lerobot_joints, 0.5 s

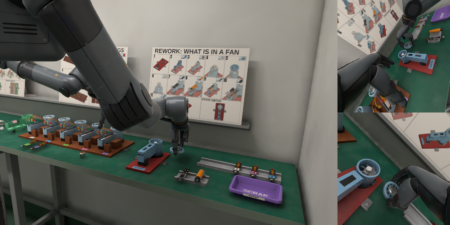R joints 27 11 -55 75 23 -45 8, 537 74 51, 0 0 -100, 66 75 0, 48, tips 17 15 124, 27 81 125, 6 79 125, -14 43 56. L joints -28 55 -44 138 -22 -61 71, 317 189 149, 2 -1 -100, -100 -5 -2, 96, tips 17 13 122, 29 -106 123, 6 -107 125, -18 -107 121. Torso joints 803. Base. Camera 68 -716 418, 46 86 -23, 88 -47 2
{"right_j1.pos": 27.1, "right_j2.pos": 11.1, "right_j3.pos": -54.9, "right_j4.pos": 74.8, "right_j5.pos": 23.5, "right_j6.pos": -44.8, "right_j7.pos": 8.4, "right_grip.pos": 51, "right_thumb_x.pos": 16.8, "right_thumb_y.pos": 15.1, "right_thumb_z.pos": 123.5, "right_index_x.pos": 26.6, "right_index_y.pos": 80.6, "right_index_z.pos": 124.9, "right_middle_x.pos": 5.6, "right_middle_y.pos": 79.5, "right_middle_z.pos": 124.6, "right_ring_x.pos": -13.5, "right_ring_y.pos": 42.6, "right_ring_z.pos": 56.2, "left_j1.pos": -27.7, "left_j2.pos": 55.0, "left_j3.pos": -43.6, "left_j4.pos": 138.0, "left_j5.pos": -22.0, "left_j6.pos": -60.7, "left_j7.pos": 70.6, "left_grip.pos": 100, "left_thumb_x.pos": 16.9, "left_thumb_y.pos": 12.7, "left_thumb_z.pos": 122.0, "left_index_x.pos": 29.1, "left_index_y.pos": -106.0, "left_index_z.pos": 123.5, "left_middle_x.pos": 5.6, "left_middle_y.pos": -106.9, "left_middle_z.pos": 124.6, "left_ring_x.pos": -18.0, "left_ring_y.pos": -107.0, "left_ring_z.pos": 121.0, "t1.pos": 803.0, "forward.pos": 0.0, "left.pos": 0.0, "turn_left.pos": 0.0}

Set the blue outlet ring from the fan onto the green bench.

{"right_j1.pos": 27.4, "right_j2.pos": 8.3, "right_j3.pos": -56.0, "right_j4.pos": 66.4, "right_j5.pos": 23.2, "right_j6.pos": -38.8, "right_j7.pos": 7.7, "right_grip.pos": 36, "right_thumb_x.pos": 17.8, "right_thumb_y.pos": 23.1, "right_thumb_z.pos": 122.5, "right_index_x.pos": 26.6, "right_index_y.pos": 75.6, "right_index_z.pos": 123.9, "right_middle_x.pos": 5.6, "right_middle_y.pos": 75.5, "right_middle_z.pos": 123.6, "right_ring_x.pos": -13.4, "right_ring_y.pos": 42.6, "right_ring_z.pos": 56.1, "left_j1.pos": -27.7, "left_j2.pos": 55.0, "left_j3.pos": -43.6, "left_j4.pos": 138.0, "left_j5.pos": -21.9, "left_j6.pos": -60.7, "left_j7.pos": 70.6, "left_grip.pos": 100, "left_thumb_x.pos": 16.8, "left_thumb_y.pos": 12.6, "left_thumb_z.pos": 122.0, "left_index_x.pos": 29.1, "left_index_y.pos": -105.9, "left_index_z.pos": 123.5, "left_middle_x.pos": 5.6, "left_middle_y.pos": -106.9, "left_middle_z.pos": 124.6, "left_ring_x.pos": -18.0, "left_ring_y.pos": -107.0, "left_ring_z.pos": 121.0, "t1.pos": 802.7, "forward.pos": 0.0, "left.pos": 0.0, "turn_left.pos": 0.0}
